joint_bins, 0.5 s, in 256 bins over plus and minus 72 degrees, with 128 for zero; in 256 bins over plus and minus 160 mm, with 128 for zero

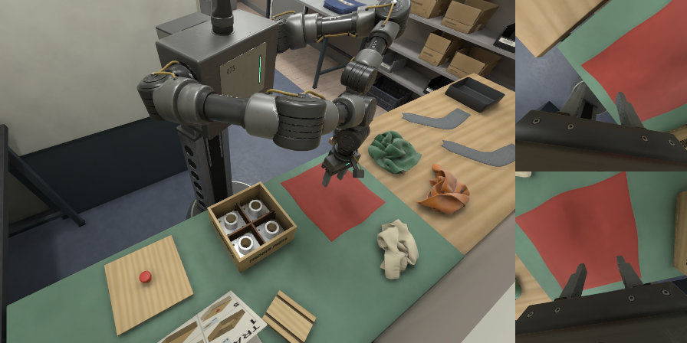R joints 102 -6 -110 83 -71 15 22, 506 29 963, -1 0 -100, -39 -92 0, 55. L joints 110 26 -121 125 -63 2 28, 429 197 958, 0 1 -100, 40 -92 0, 55. Torso joints 761. Base. Camera 613 -567 1639, -37 52 -77, 78 62 4

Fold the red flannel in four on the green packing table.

123 135 128 138 129 119 183 128 115 121 128 89 129 133 151 128 128 128 128 128
